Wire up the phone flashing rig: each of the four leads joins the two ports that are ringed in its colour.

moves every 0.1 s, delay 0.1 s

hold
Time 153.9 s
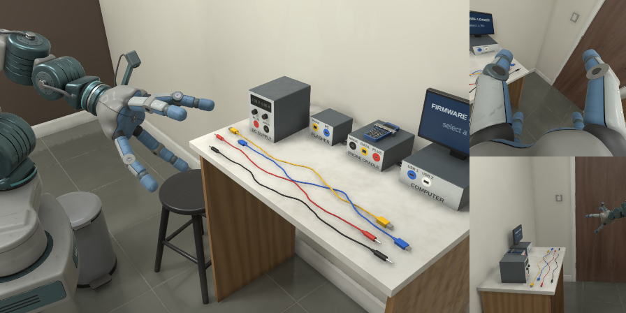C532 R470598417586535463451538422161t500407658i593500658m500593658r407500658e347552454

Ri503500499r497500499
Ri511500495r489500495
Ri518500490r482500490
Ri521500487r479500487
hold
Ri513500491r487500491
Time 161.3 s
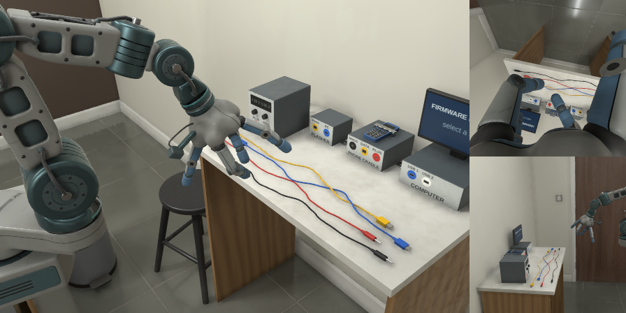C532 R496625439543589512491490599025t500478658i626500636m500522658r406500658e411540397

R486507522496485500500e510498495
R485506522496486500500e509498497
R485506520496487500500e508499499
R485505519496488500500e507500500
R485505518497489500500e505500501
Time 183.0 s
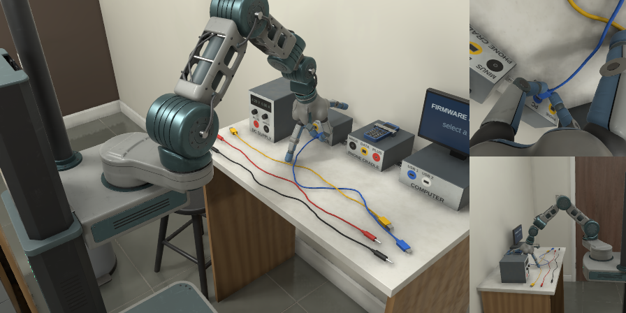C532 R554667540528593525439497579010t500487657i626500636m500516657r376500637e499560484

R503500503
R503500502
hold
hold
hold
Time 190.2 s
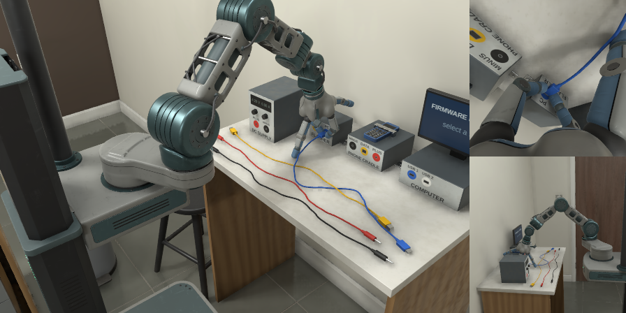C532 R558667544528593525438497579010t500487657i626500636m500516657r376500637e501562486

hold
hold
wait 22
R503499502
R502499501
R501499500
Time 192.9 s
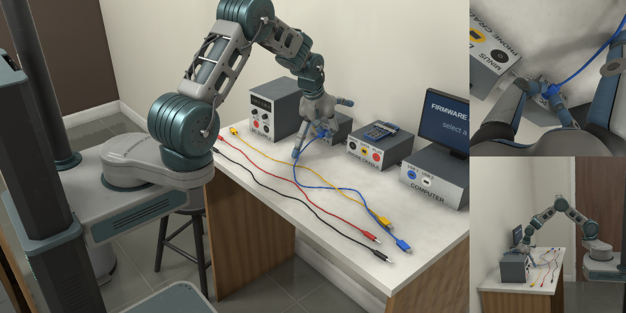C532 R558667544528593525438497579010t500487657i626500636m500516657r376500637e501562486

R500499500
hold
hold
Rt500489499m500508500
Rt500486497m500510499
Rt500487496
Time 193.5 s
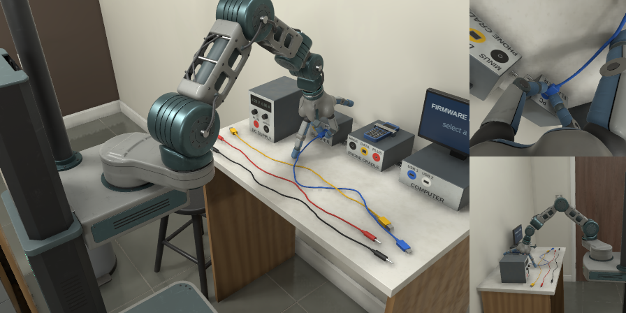C532 R558667544528593525438497579015t500484656i626500636m500518657r376500637e501562485

Rt500488499
Rt500499502m500500501
Rt500504504m500497501
hold
Rt500504501
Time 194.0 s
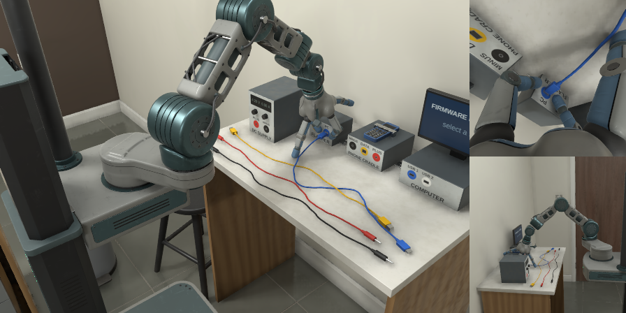C532 R558667544528592525439497579030t500475657i626500636m500524657r376500637e501562485

Rt500502500
hold
Rt500502500
hold
Rt500503500
R496501498499500501500t500503500
R490501495496501503500t500503500
R485500492495501504500t500501500
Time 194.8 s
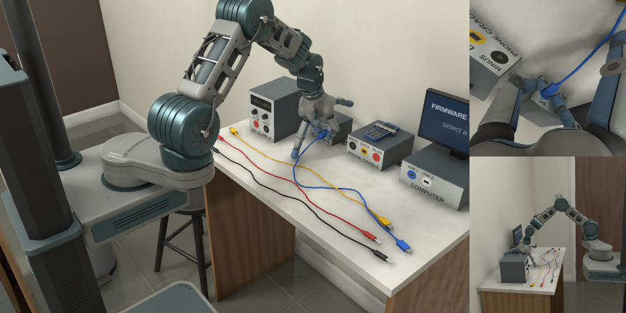C532 R556667542527594523439498579024t500480658i626500636m500522657r376500637e500561486

R484500491494501505500t500498500
R488501491495501504500
R494501496
hold
hold
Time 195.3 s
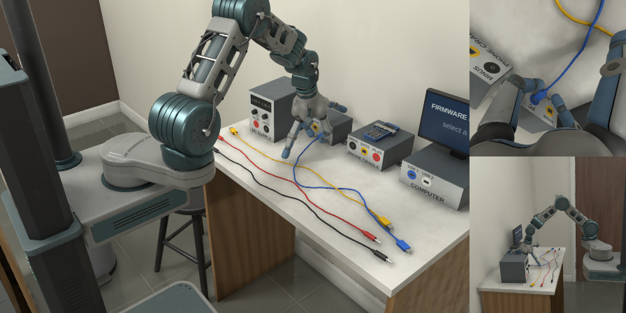C532 R551667539522596517440500580025t500478658i626500636m500522657r376500637e499560486

hold
R501501499t500505500i498500502m500495500r500500501
R502503498
Rt500505500
Rt500506500m500495500
Rt500505500m500495500
Rt500506500m500495500
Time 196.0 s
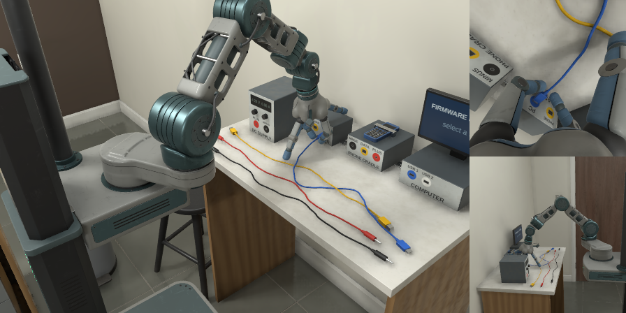C532 R552668539522596517440500580012t500485658i624500638m500517657r376500638e499560486

Rt500506500m500495500
Rt500506500m500495500
R500500501t500503500m500495500
Rt500509495i499500501m500487494
Rt500524484i495500504m500466476r503500503
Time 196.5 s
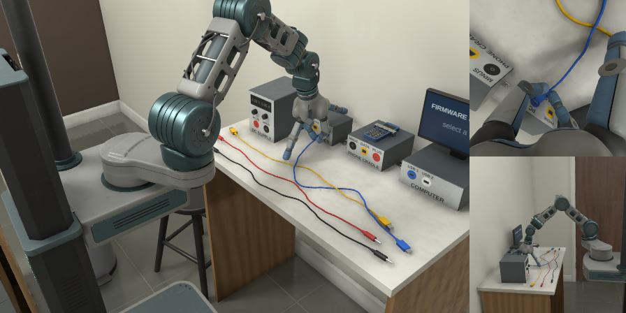C532 R552668539522596517440500580003t500490659i624500638m500512659r376500638e500560486

Rt500536471i493500506m500452454r506500506
Rt500538471i503500497m500450448r497500496
hold
hold
hold
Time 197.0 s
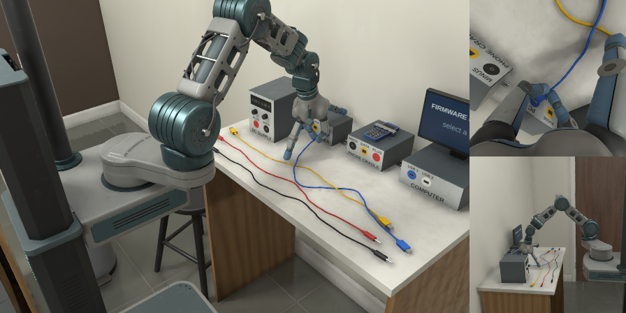C532 R552668539522596517440500580000t500492658i624500638m500510658r375500637e499560486

Rt500536472
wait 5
R501499502
R502498503
R503498504
R504497505
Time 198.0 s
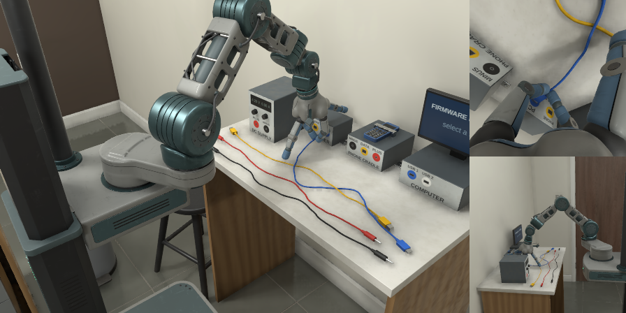C532 R552668539522596516440500580000t500492658i626500636m500510658r373500635e500560486

R506497506
R508498507
R510498508
R512498509
R513497511
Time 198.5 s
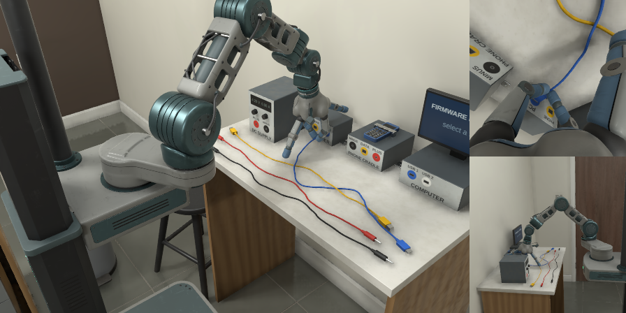C532 R553667540521596516440500580000t500492658i626500636m500510658r373500635e501561487

R511498510
R512499510
hold
hold
R508499508
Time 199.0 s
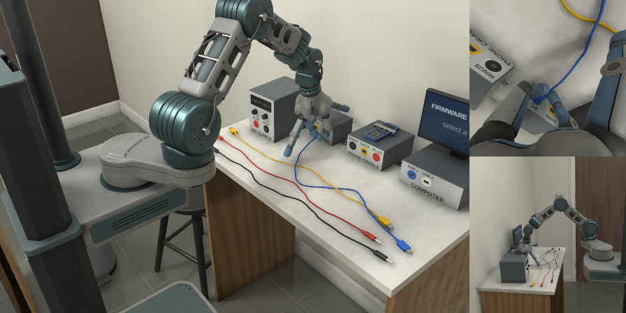C532 R553667540520597515440500580000t500492658i626500636m500510658r373500635e501562488

R505499506
R503500504
R500500502
R499500501
R498500500
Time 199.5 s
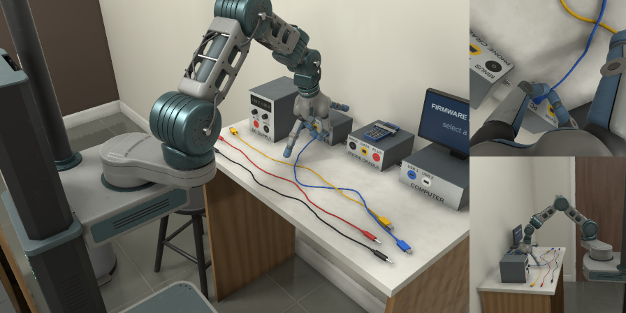C532 R553667540522596516440500580000t500492658i626500636m500510658r373500635e500560487

hold
hold
R499500501t500520486i499500502m500465473r503500503
R500500502t500486498m500507498
Rt500481498m500516499
Rt500481498m500518499r501500501
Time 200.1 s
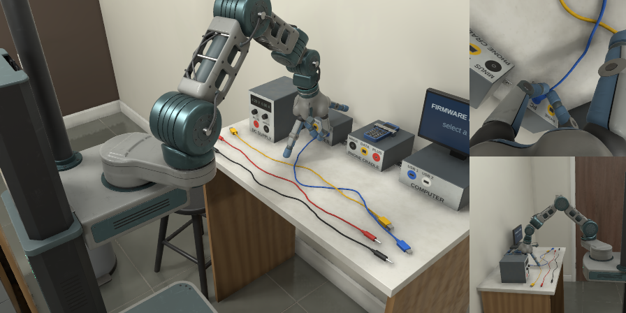C532 R552667540522596517440500580004t500487656i625500637m500510656r375500637e500560487

Rt500491501m500513502
R500499499t500501501m500502501
R499494499t500505501m500497501
R497487498t500504501
R493481495
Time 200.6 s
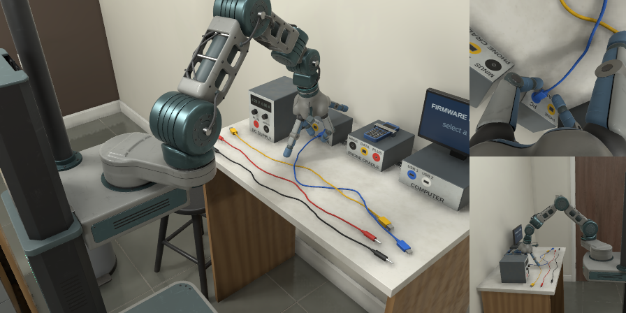C532 R552665540522596517440500580028t500477657i624500638m500523657r376500638e499559486

R489477492
R484473487t500501500
R481472486
R487482490
R495494497
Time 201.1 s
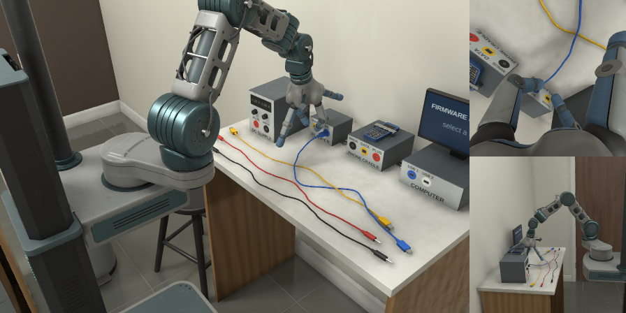C532 R545652535523596517440500580025t500478657i624500638m500522657r376500638e491551477

R500500500
hold
hold
Rt500499500i503500497r507500506
Rr518500514
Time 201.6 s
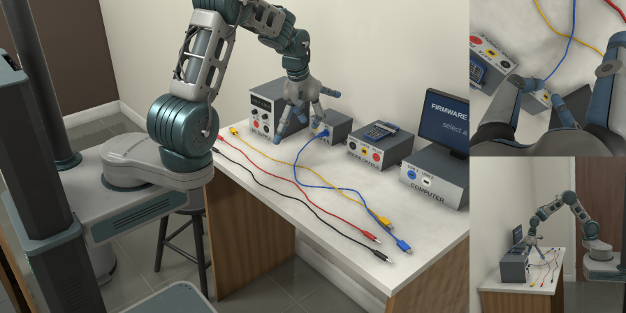C532 R545652534522596517440500580025t500478657i624500638m500522657r376500638e491551477

Rr520500515
Ri501500499r518500512
Rr512500507
hold
Rr506500503
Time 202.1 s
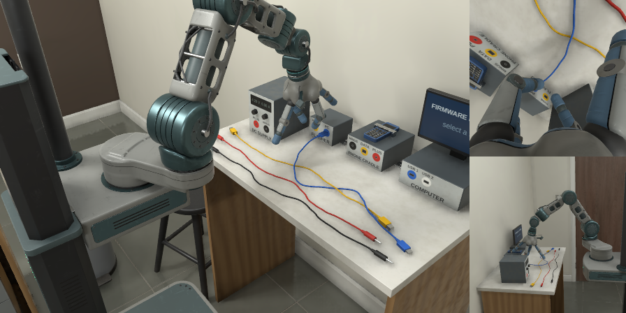C532 R545652534522596517440500580026t500478657i627500635m500522657r399500655e491551477

Rr506500502
Rr506500502
hold
hold
R478495494500495497500
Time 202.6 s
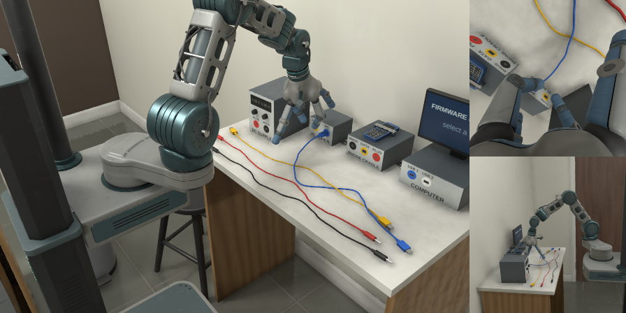C532 R545652534522596517440500580026t500478657i627500635m500522657r406500657e491551477

R456489488501490493500
R445485485502488491500
R446486486501488492500
R447488488500487493500
R446489491501487493500e470492468
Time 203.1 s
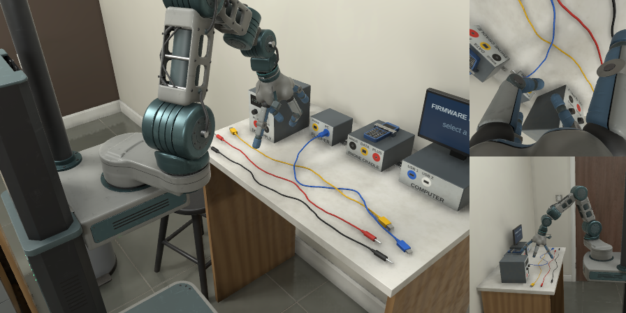C532 R522646529531592523427507568026t500478657i627500635m500522657r407500658e472542461

R447492498500488493500
R450495505498488496500
R461497510493489502500
R471498509488490508500
R477500510485491510500
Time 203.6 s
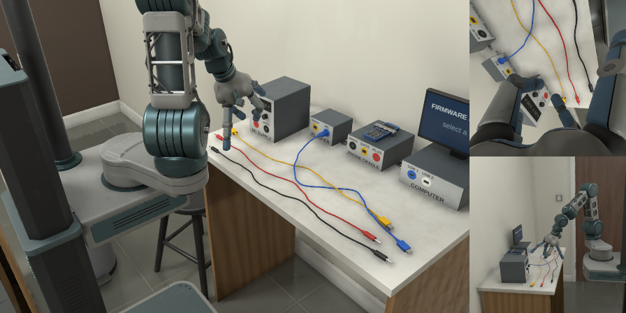C532 R497642529530592526415514550026t500478657i627500635m500522657r407500658e467540457

R482502513485491510500
R488504517486491510500
R493506520486492511500
R498508523485492511500
R501510525486491510500
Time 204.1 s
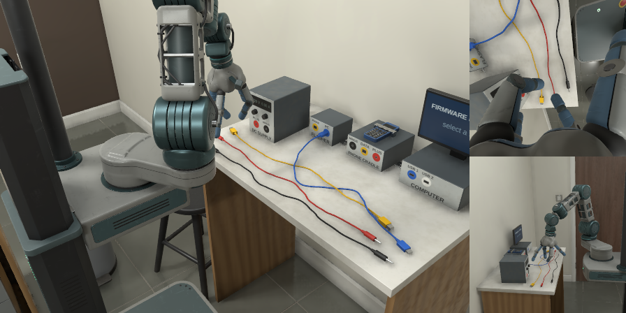C532 R490644537510599503406508533026t500478657i627500635m500522657r407500658e473544476

R502511526486491510500
R502510524487492509500
R502507516492495506500
hold
hold
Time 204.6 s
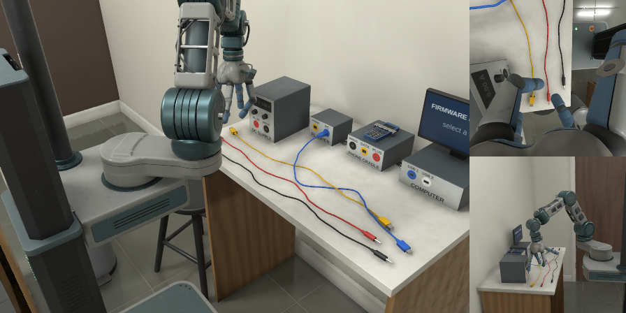C532 R490649547496598482402500519026t500478657i627500635m500522657r407500658e479551496

hold
hold
R499521500
R499541500
R500544501
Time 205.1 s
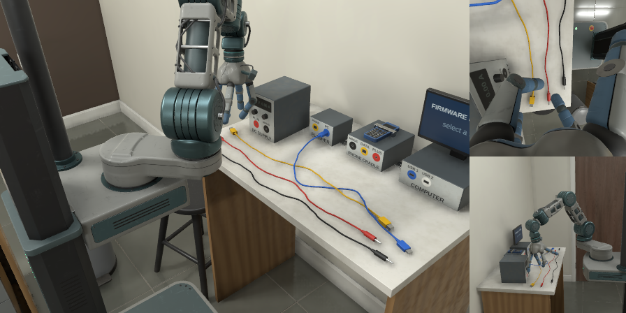C532 R490655547496598483402500519026t500478657i627500635m500522657r406500658e480553499

R500535500
R500525499
R499518499
R495510497
R491503493
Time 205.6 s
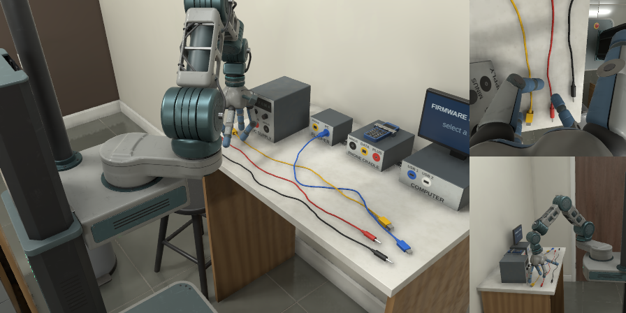C532 R490670547496598483402500519026t500478657i627500635m500522657r406500658e481558505

R489500491e493501490
R490496493
R493479497500499500500
R497463503501497500500
R498467509504492500500
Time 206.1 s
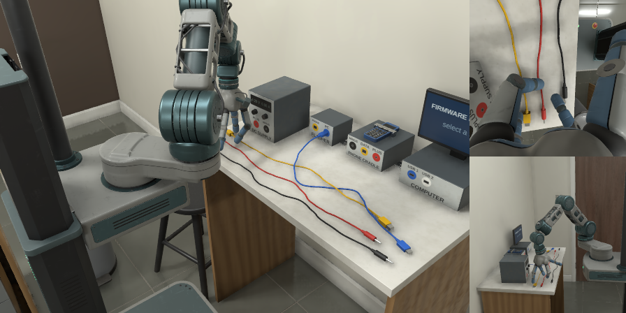C532 R485665544497599483402500518026t500478657i627500635m500522657r406500658e478554498

R497482514506487501500
R496492518507484501500
R497494520508483501500
R497494519509483501500
R497495519509483501500
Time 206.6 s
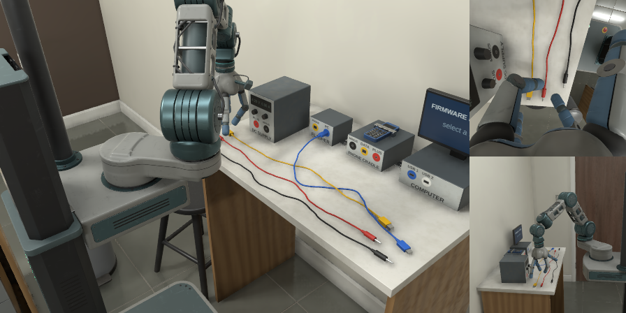C532 R484656552498600495400498493026t500478657i627500635m500522657r406500658e476552496

R497495520509483501500
R497495520509484501500
R497495520509484501500
R497495518508485501500
R498497512505490501500
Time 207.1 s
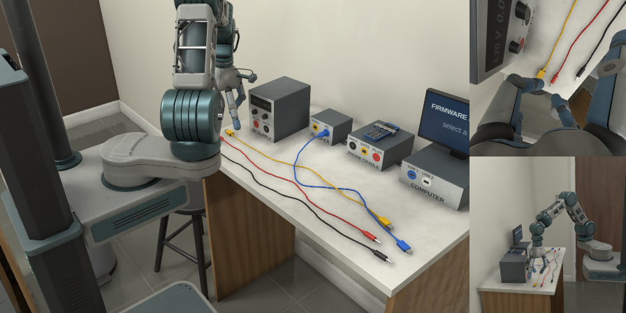C532 R482654563496599510407500463026t500478657i627500635m500522657r406500658e477551496

hold
hold
hold
Rr501500499
Rr520500506
Rr524500507
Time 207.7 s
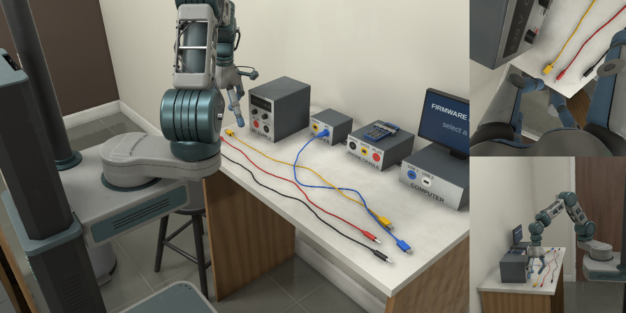C532 R481653565494599513409500458026t500478657i627500635m500522657r407500657e477551496

Rr524500506
Rr525500503
Rr522500502
Rr519500500
Rr514500499
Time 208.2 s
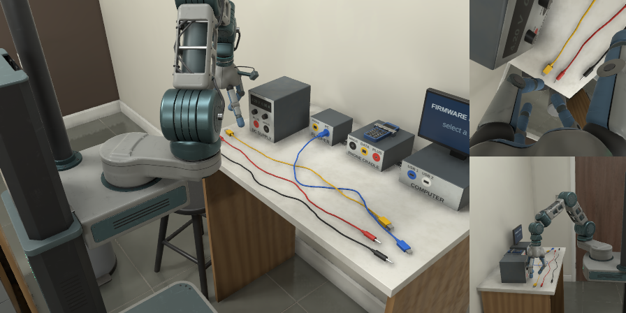C532 R481653565494599513409500458026t500478657i627500635m500522657r443500665e477551496

Rr510500498
Rr508500498
Rr508500497
Rr507500497
Rr507500497
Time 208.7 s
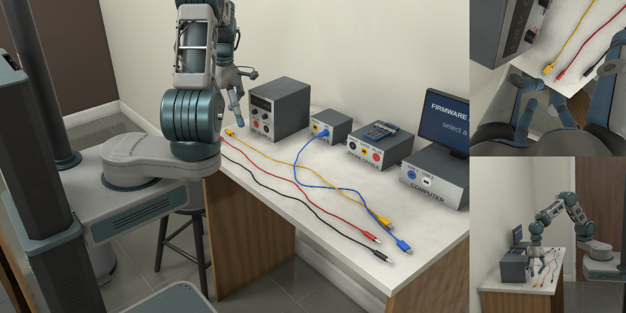C532 R481653565494599513409500458026t500478657i627500635m500522657r458500662e477551496

Rr507500496
Rr506500497
hold
hold
hold
